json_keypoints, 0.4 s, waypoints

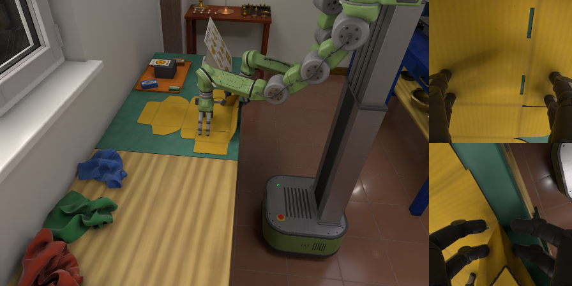R 451 -115 22, 27 4 -96, -88 43 -22, 27, tips 18 -24 128, 18 20 128, -18 21 128, -18 -23 128. L 575 73 15, 1 0 -100, 0 100 0, 126, tips 18 74 147, 18 -74 147, -18 -74 147, -18 74 147. Base. Camera 420 1299 877, 7 -78 -62, -99 -11 2
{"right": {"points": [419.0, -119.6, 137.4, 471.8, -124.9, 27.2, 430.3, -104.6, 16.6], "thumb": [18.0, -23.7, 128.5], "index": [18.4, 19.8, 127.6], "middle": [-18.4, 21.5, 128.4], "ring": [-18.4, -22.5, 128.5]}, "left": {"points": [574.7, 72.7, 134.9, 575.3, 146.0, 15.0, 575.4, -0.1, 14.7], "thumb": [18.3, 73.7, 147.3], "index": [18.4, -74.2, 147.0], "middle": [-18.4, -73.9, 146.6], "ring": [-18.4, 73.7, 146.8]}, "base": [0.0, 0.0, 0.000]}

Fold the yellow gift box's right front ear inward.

{"right": {"points": [418.5, -106.6, 137.8, 474.7, -111.2, 29.4, 432.8, -98.5, 16.7], "thumb": [18.0, -23.4, 128.4], "index": [18.4, 18.9, 127.3], "middle": [-18.4, 19.0, 127.4], "ring": [-18.4, -19.8, 128.1]}, "left": {"points": [573.3, 73.0, 121.0, 573.2, 141.9, 1.1, 573.4, 4.5, 0.9], "thumb": [17.3, 64.8, 149.3], "index": [18.4, -66.4, 149.6], "middle": [-18.4, -70.3, 148.3], "ring": [-18.4, 69.1, 148.8]}, "base": [0.1, 0.1, 0.000]}
